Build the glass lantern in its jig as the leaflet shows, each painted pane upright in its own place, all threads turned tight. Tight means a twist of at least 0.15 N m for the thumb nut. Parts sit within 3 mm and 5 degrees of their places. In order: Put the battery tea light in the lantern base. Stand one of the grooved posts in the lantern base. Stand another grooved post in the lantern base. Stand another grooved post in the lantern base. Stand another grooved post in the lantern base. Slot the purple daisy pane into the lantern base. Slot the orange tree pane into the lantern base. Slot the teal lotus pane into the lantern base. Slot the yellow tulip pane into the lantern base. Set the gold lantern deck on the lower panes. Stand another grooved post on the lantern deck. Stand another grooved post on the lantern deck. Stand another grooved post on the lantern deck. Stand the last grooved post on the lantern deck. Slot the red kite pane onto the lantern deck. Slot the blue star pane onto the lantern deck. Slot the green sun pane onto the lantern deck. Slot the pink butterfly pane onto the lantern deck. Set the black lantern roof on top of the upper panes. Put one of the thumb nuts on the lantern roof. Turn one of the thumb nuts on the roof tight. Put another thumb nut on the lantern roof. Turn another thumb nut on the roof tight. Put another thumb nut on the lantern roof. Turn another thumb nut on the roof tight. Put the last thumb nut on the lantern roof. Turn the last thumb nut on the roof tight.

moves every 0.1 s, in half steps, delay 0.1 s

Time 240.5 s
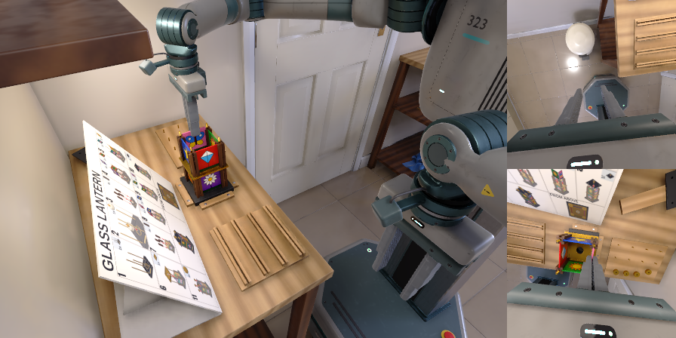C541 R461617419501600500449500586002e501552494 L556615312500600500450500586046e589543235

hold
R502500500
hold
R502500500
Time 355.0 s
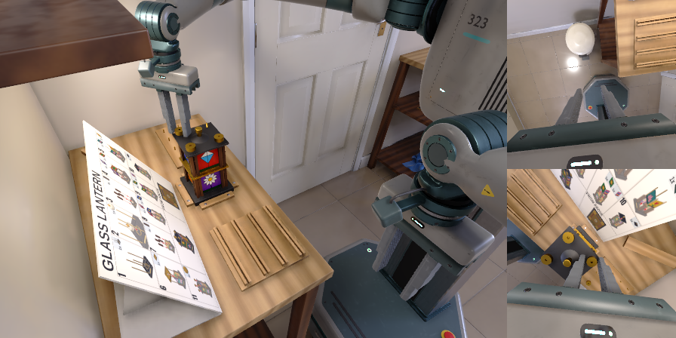C541 R452612414500600500401500515032e496536487 L556615312500600500450500586046e589543235

R502496500500358502500
R502496500500358502500e498496496
R504498500500358502500
R504496500500358502500
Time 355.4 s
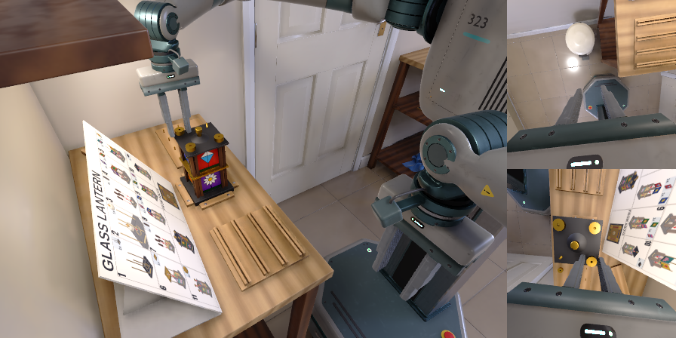C541 R452612414500600500422500438032e496535487 L556615312500600500450500586046e589543235

R504496498500358500500
R502498500500356500500e497502494
R502498500500356500500
R502498500500358502500
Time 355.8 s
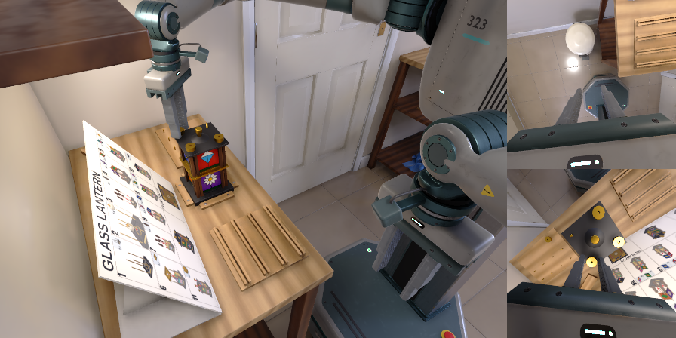C541 R452612414500600500493500400032e496536487 L556615312500600500450500586046e589543235

R502498500500358502500e497500494
R502498500500362502500
R502496498500398500500
R504496498500444500500
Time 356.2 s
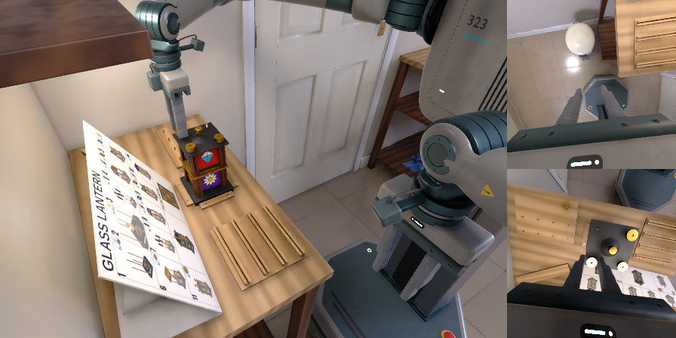C541 R452612414500600500568500426032e496536487 L556615312500600500450500586046e589543235

hold
hold
R502498500
hold
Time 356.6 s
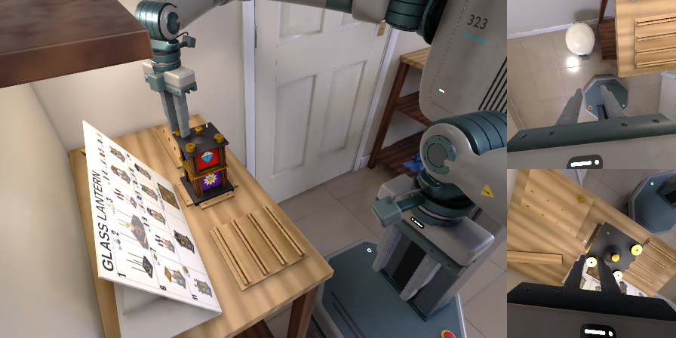C541 R452612414500600500578500438032e496536487 L556615312500600500450500586046e589543235

R502498500500520500482
R502498500500564500500
R502498500500606500500e497500494
R502498500500630500500
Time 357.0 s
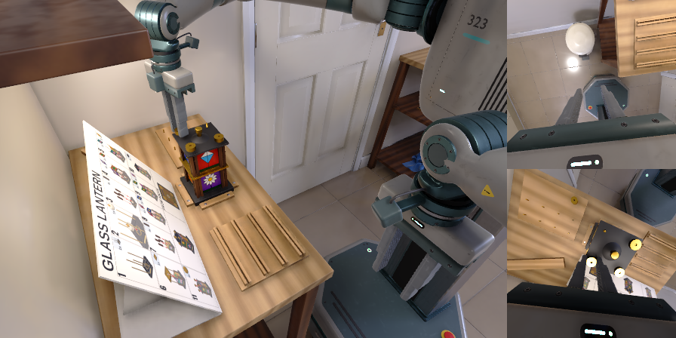C541 R452612414500600500557500418022e496536487 L556615312500600500450500586046e589543235

R502498500500640500500
R502498500500642500500e498496496
R502498500500642500500
R502498500500642500500
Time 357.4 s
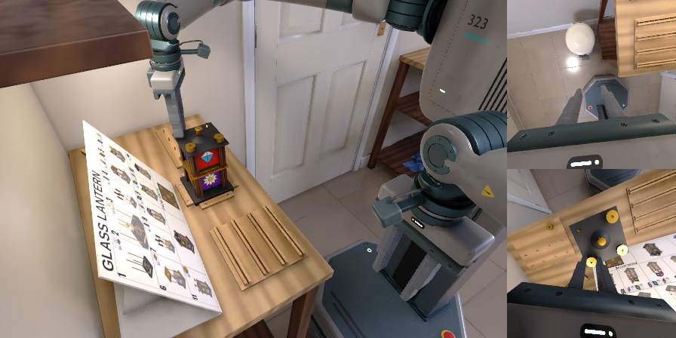C541 R452612414500600500480500402022e496536487 L556615312500600500450500586046e589543235

R502498500500642500500e497498494
R502498500500642500500
R502498502500644498500
R502498502500644498500e497500494
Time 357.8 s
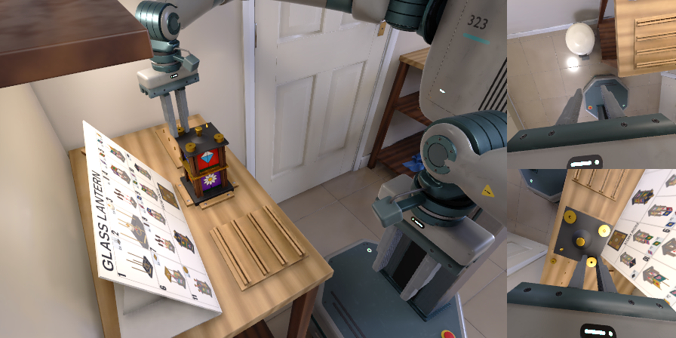C541 R452612413500600500414500448022e496536487 L556615312500600500450500586046e589543235

R502498502500644500500
R504498502500642500500
R504498502500642500500e498496496
R504498502500642498500
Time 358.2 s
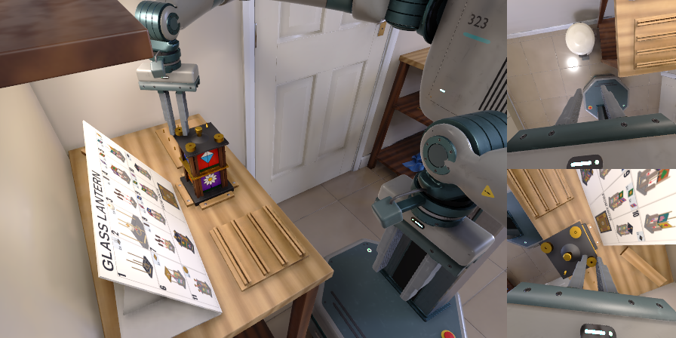C541 R452612413500600500404500528022e496536487 L556615312500600500450500586046e589543235

R504498502500642498500
R504498502500644498500e497498494
R504498502500644498500
R504498502500644500500
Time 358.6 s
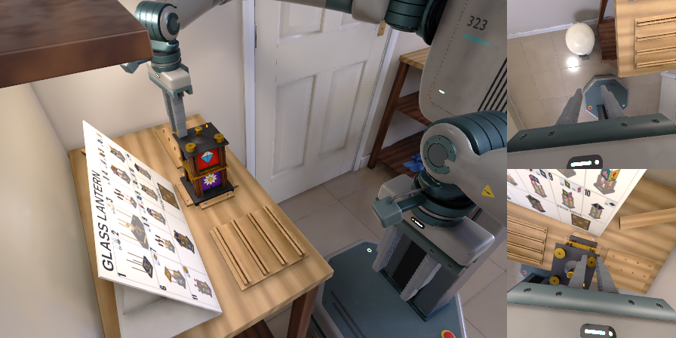C541 R452612414500600500447500585022e496535487 L556615312500600500450500586046e589543235

R504498500500642500500e498496496
R504498500498642500500
R504498500498642500500
R504498500498642500500
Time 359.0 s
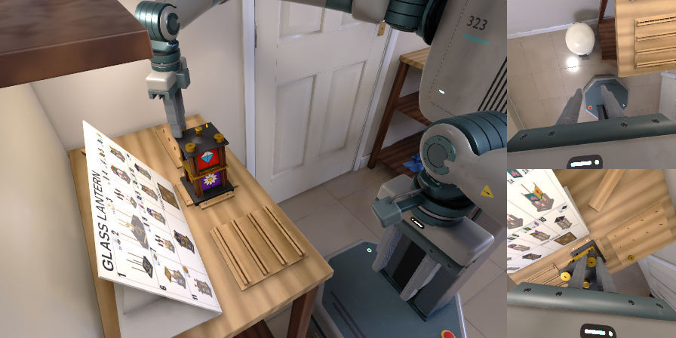C541 R452612414500600500537500593022e496535486 L556615312500600500450500586046e589543235

R504498500498642500500e497498494
R504498500498644500500
R504498500500644500500
R504498500500644500500e497498494
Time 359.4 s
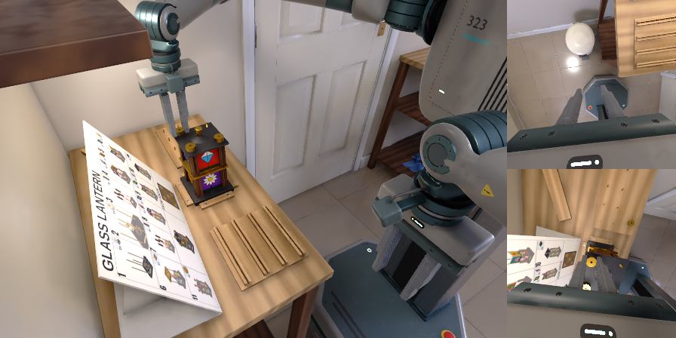C541 R452612414500600500593500536022e496535487 L556615312500600500450500586046e589543235

R504498500500622500500
R504498500500578500500
hold
hold
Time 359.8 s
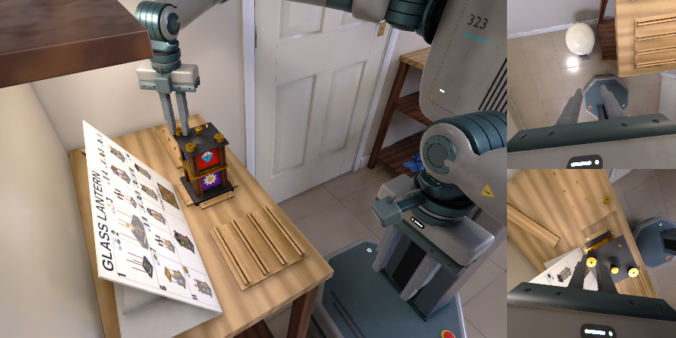C541 R452612414500600500599500483022e496534487 L556615312500600500450500586046e589543235

hold
hold
R504498500500454500510
R504498498500408500500
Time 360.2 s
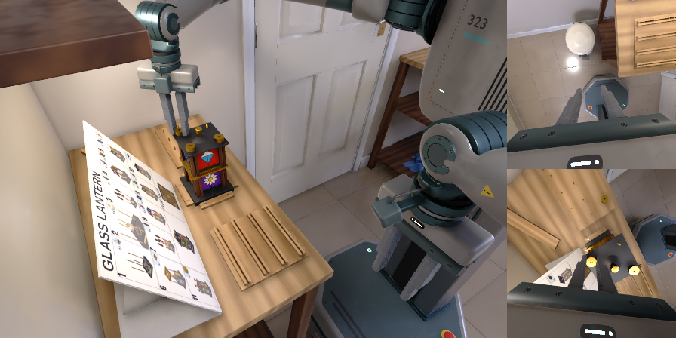C541 R452612414500600500599500487028e496534487 L556615312500600500450500586046e589543235

R502498498500374500500e497502494
R502498498500362500500
R502498500500360500500
R502498500500358500500e497500494
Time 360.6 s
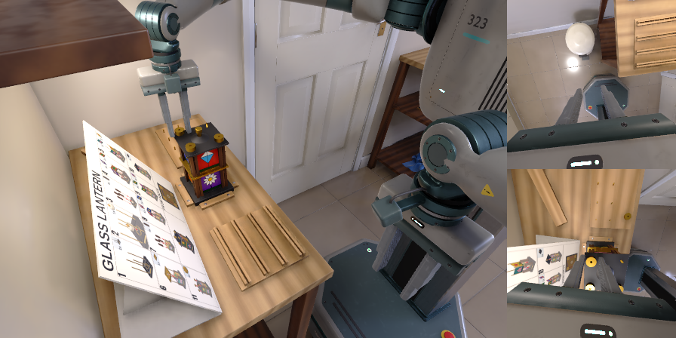C541 R452612414500600500581500559032e496535487 L556615312500600500450500586046e589543235

R502498500500358500500
R502496498500358500500
R504498498500358500500e497500494
R502498498500356502500
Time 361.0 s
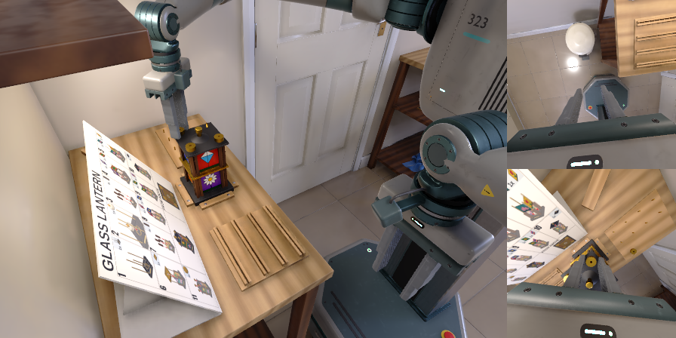C541 R452612414500600500512500599032e496535487 L556615312500600500450500586046e589543235

R502498500500356502500
R502496500500358502500
R504496500500358500500e498500496
R504498500502358500500
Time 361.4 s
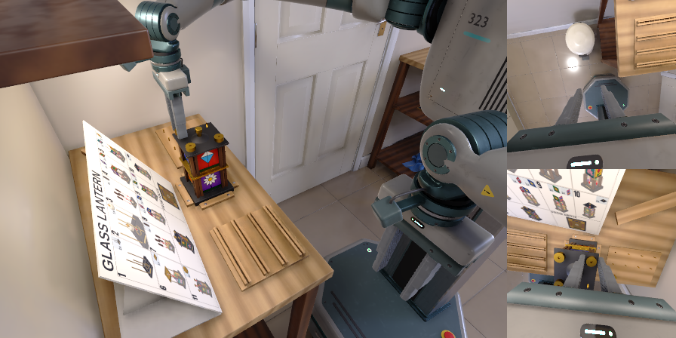C541 R452612414500600499435500576032e496535487 L556615312500600500450500586046e589543235

R502498500502358500500
R502496498500358502500e497500494
R502498498500358502500
R504498500500356502500
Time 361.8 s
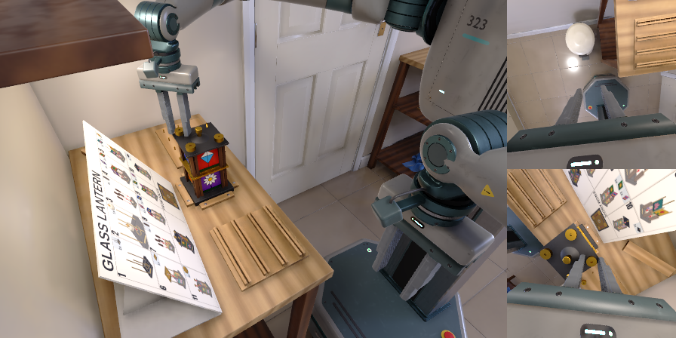C541 R452612414500600500400500503032e496535487 L556615312500600500450500586046e589543235

R504498500500356500500e497502494
R502498500500358500500
R502496500500358500500
R502498500500358502500e497502494
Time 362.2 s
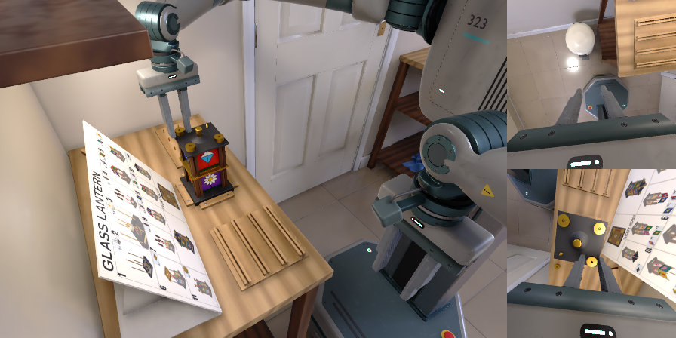C541 R452612414501600500430500429032e496536487 L556615312500600500450500586046e589543235

R502498500500358502500
R502498498500358502500
R504496498500358502500e497500494
R504496498500356500500
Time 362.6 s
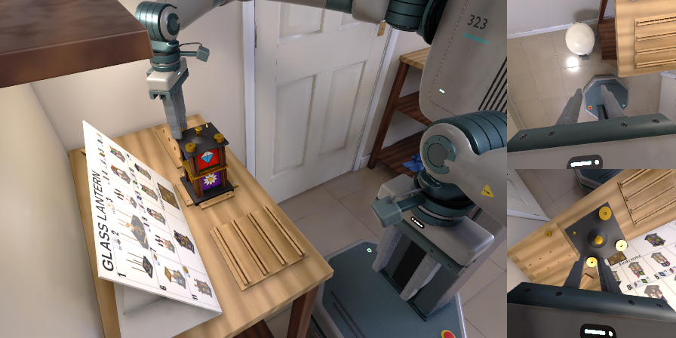C541 R452612414500600500505500400032e496536487 L556615312500600500450500586046e589543235

R502496500500356500500
R502498500500364500500e497502494
R502498500500404502500
R502498500500448502500
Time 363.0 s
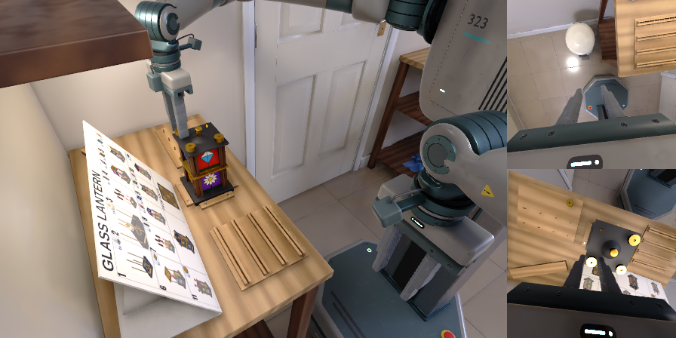C541 R452612414500600500573500431032e496536487 L556615312500600500450500586046e589543235

hold
hold
hold
hold
R504498498500546500482
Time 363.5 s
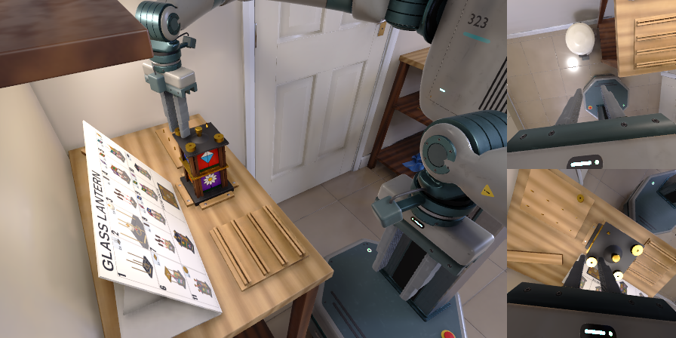C541 R452612414500600500578500438032e496536487 L556615312500600500450500586046e589543235

R504498498500592500500e497498494
R504498498500626500500
R502498500500638498500
R502498500500642498500e498498496
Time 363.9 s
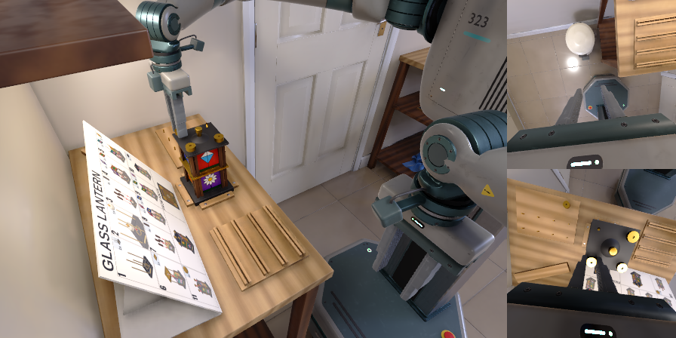C541 R452612414500600500538500408022e496536487 L556615312500600500450500586046e589543235

R502498500500644500500
R502498500500644500500
R502498500500642500500e498496496
R502498500500642500500
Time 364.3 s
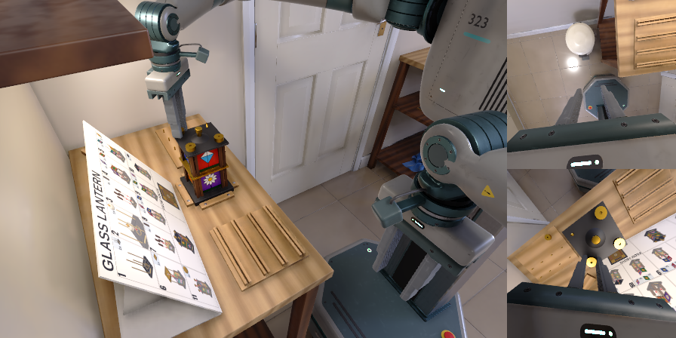C541 R452612414500600500458500409022e496536487 L556615312500600500450500586046e589543235

R502498502500642500500
R502498502500642500500
R502498502500642500500e497500494
R504498502500644500500
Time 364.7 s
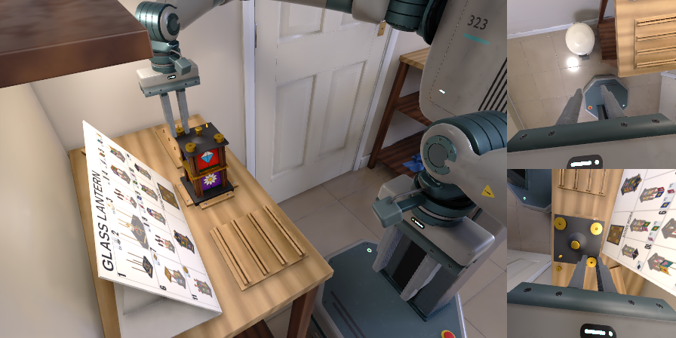C541 R452612413500600500405500469022e496536487 L556615312500600500450500586046e589543235

R504498502500644500500
R504498502500644500500e497498494
R504498502500642500500
R504498502500642500500
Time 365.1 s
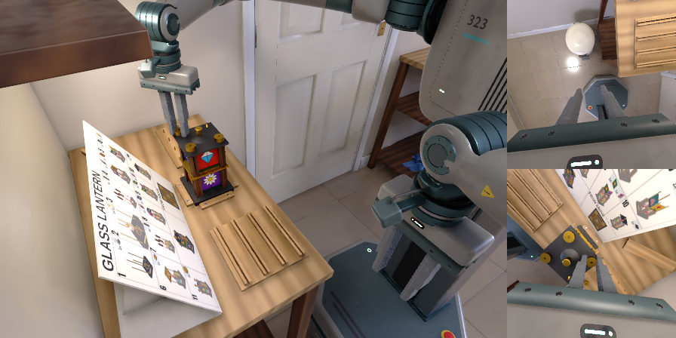C541 R452612414500600500413500550022e496535487 L556615312500600500450500586046e589543235

R504498502500642500500e498496496
R504498502498642500500
R504498500498642500500
R506498500498644500500
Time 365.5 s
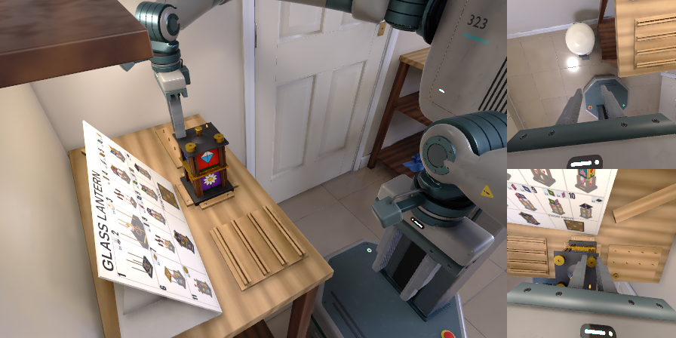C541 R452612414500600500478500597022e496535487 L556615312500600500450500586046e589543235

R506498500498644498500e497498494
R506498500498642498500
R506498500498642498500
R504498500500642500500e497500494
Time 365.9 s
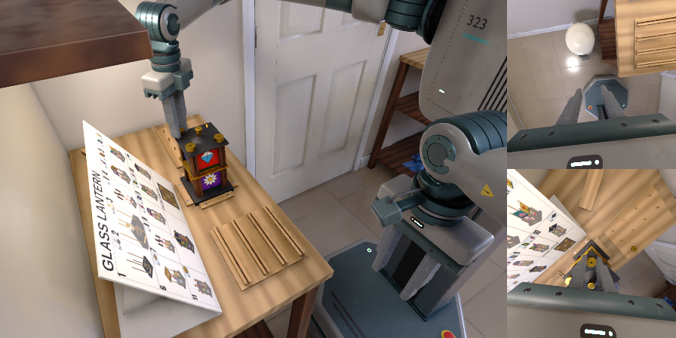C541 R452612414500600500557500582022e496535487 L556615312500600500450501586046e589543235

R504498500500642500500
R504500500500642500490
R504500500500636500500e498498496
R504500500500598500500
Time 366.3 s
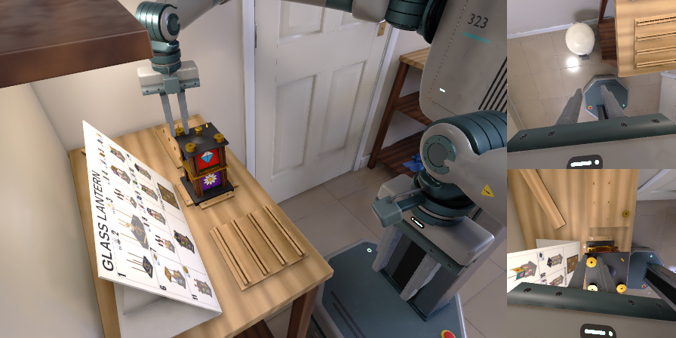C541 R452612414500600500599500514022e496535487 L556615312500600500450500586046e589543235

hold
hold
hold
hold
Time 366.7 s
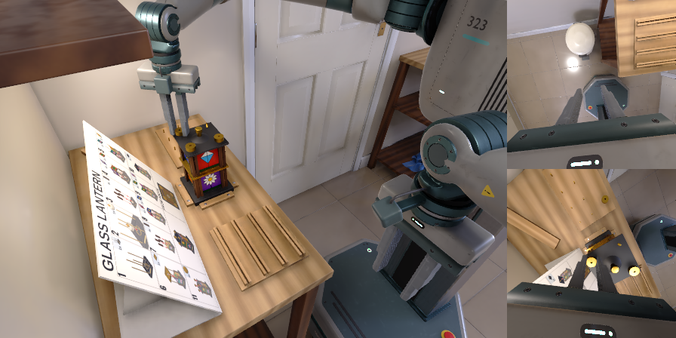C541 R452612414500600500598500482022e496534487 L556615312500600500450500586046e589543235

hold
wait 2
R504498498500454500510
R504498498500408500500
R502498498500372500500e497500494
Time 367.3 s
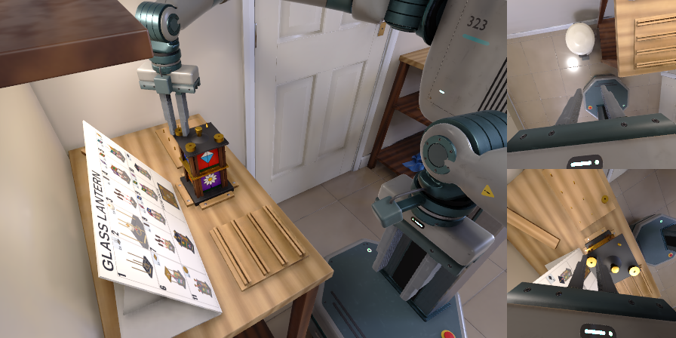C541 R452612414500600500600500494032e496535487 L556615312500600500450500586046e589543235

R502498500500360500500
R502498500500358500500
R502498500500358500500
R502498500500358500500e497502494
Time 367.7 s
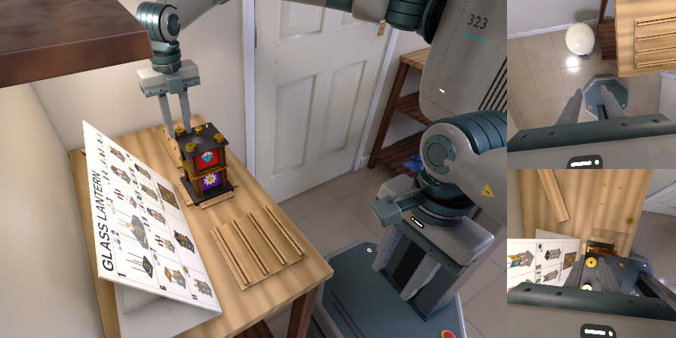C541 R452612414500600500574500567032e496535487 L556615312500600500450500586046e589543235

R502498498500358500500
R502496498500358500500
R504496498500358502500e497502494
R504496500500356502500
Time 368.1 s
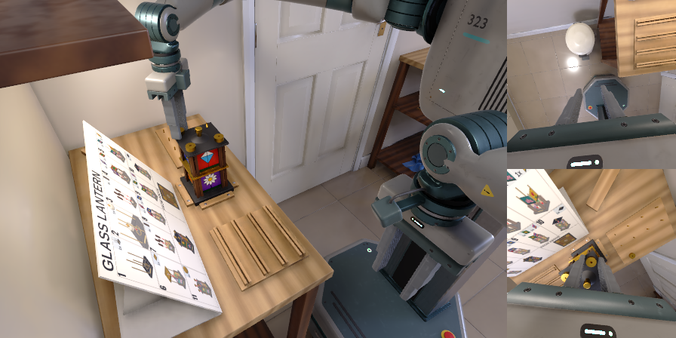C541 R452612414500600500501500600032e496535487 L556615312500600500450500586046e589543235

R504498500500356502500
R502498500500356500500e497500494
R502498500502358500500
R502498500502358502500
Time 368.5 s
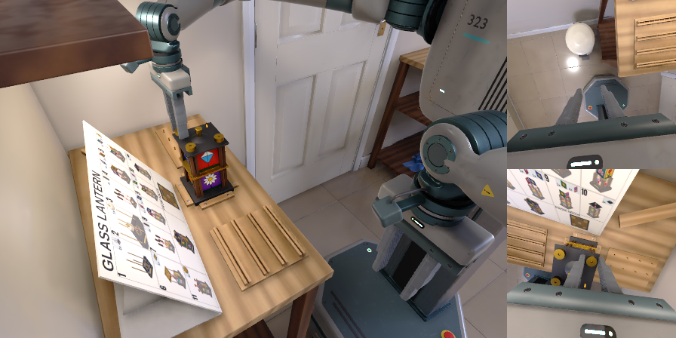C541 R452612414500600499427501568032e496535487 L556615312500600500450500586046e589543235

R504498498500358502500e497502494
R504498500500358500500
R502496500500358500500
R502498500500358502500e498498496
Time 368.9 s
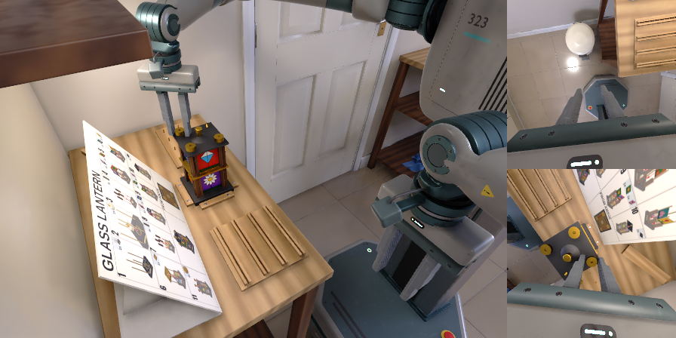C541 R452612414500600500400500493032e496536487 L556615312500600500450500586046e589543235

R502498498500356502500
R502498498500356502500
R502496498500358500500
R502496500500358500500e497502494
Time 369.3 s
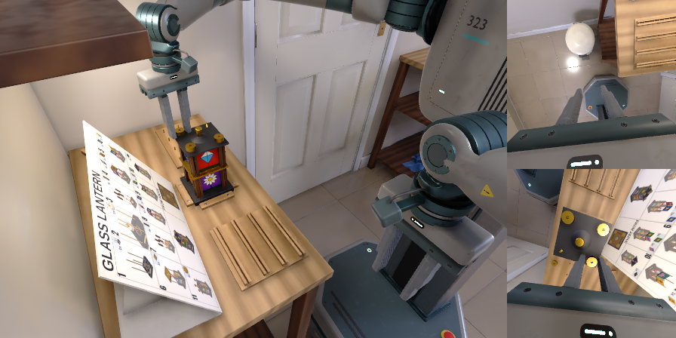C541 R452612414500600500438500421032e496536487 L556615312500600500450500586046e589543235

R504498500500358502500
R504498500500358502500
R504498500500358502500e497500494
R502498500500356500500
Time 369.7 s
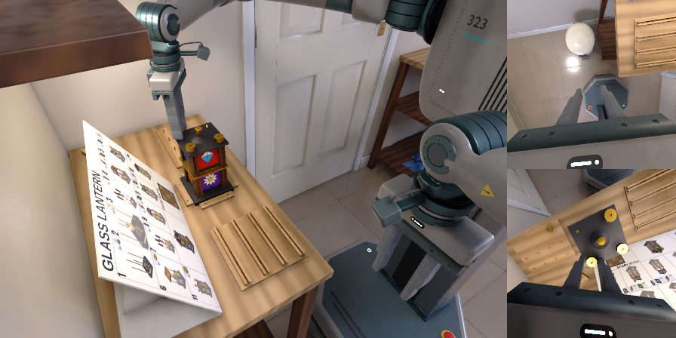C541 R452612414500600500516500401032e496536487 L556615312500600500450500586046e589543235

R502496498500364500500
R502498498500402500500
hold
hold
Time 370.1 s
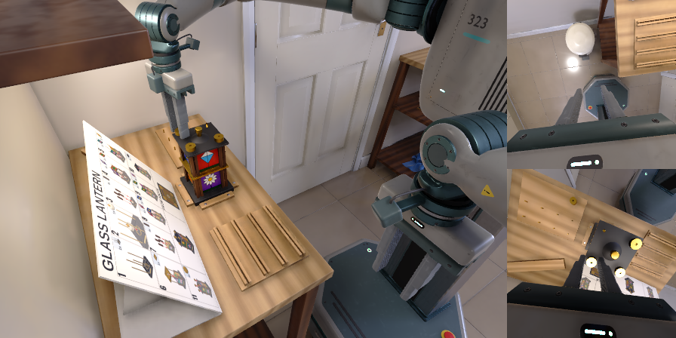C541 R452612414500600500576500435032e496537487 L556615312500600500450500586046e589543235

hold
hold
hold
R502498500500546500482e498494496
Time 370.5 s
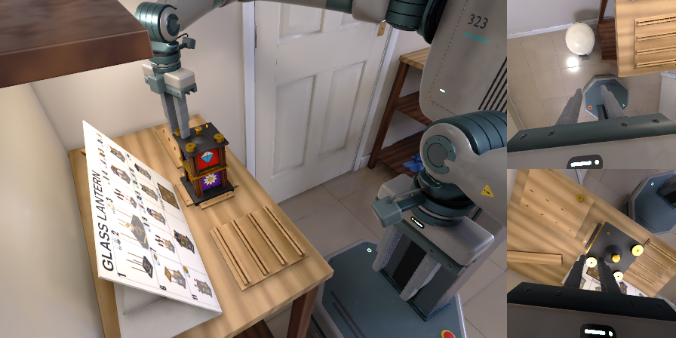C541 R452612414500600500578500438032e496537487 L556615312500600500450500586046e589543235

R502498500500592500500
R502496500500626500500
R502496500500638500500
R502496500500642500500e497498494
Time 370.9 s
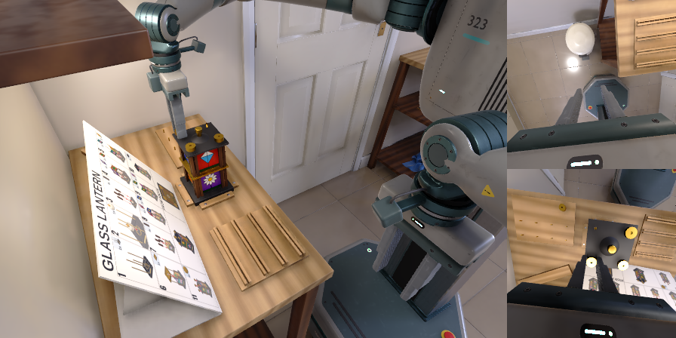C541 R452612414500600500529500404023e496536487 L556615312500600500450500586046e589543235

R502496500500644500500
R502498500500644500500
R502498500500642500500e498496496
R502498500500642500500
